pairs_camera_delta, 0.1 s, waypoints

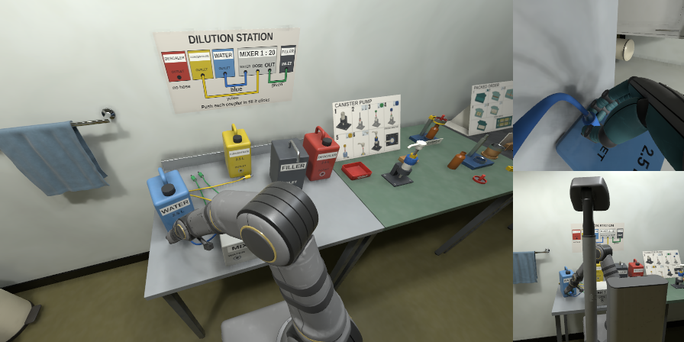R -250 209 692, 0 7 100, -90 44 -3, 13, tips 13 25 104, 20 48 106, 6 52 105. Base. Camera 658, 0 -76 -65

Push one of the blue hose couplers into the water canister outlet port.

position x=+0 y=-1 z=+0 rotation rx=-0.3 ry=-0.2 rz=-0.2 grip=-12 thumb thumb_x=+3 thumb_y=+14 thumb_z=-4 index index_x=-3 index_y=-13 index_z=-5 middle middle_x=+0 middle_y=-2 middle_z=-1 | base forward=+0 left=-1 turn_left=+0.0
